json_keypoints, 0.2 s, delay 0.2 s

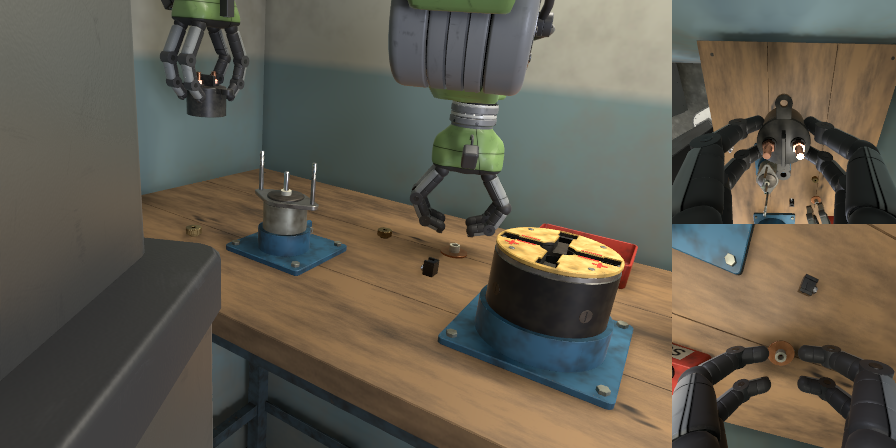R 513 -300 35, 0 0 -100, 11 99 0, 28, tips 19 -22 131, 18 22 130, -18 22 131, -18 -22 131. L 587 79 191, 0 1 -100, 87 -49 0, 43, tips 19 29 146, 18 -30 146, -18 -29 146, -18 29 146. Camera -175 -173 274, 94 6 -34, 9 -99 7
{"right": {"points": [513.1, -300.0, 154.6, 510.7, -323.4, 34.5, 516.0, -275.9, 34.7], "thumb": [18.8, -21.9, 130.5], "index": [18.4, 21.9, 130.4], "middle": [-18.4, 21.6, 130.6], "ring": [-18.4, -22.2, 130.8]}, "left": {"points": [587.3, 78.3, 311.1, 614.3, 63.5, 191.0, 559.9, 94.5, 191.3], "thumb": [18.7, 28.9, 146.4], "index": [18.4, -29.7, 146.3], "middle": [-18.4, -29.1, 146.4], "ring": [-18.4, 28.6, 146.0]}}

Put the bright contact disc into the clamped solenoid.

{"right": {"points": [515.1, -304.5, 131.2, 512.3, -330.7, 11.1, 518.3, -277.4, 11.3], "thumb": [18.8, -24.9, 130.5], "index": [18.4, 24.9, 130.4], "middle": [-18.4, 24.6, 130.6], "ring": [-18.4, -25.2, 130.8]}, "left": {"points": [587.4, 78.2, 311.4, 608.0, 67.0, 191.3, 566.4, 90.7, 191.5], "thumb": [17.7, 22.9, 144.4], "index": [20.4, -20.7, 144.3], "middle": [-16.4, -21.1, 144.4], "ring": [-16.4, 21.7, 144.0]}}
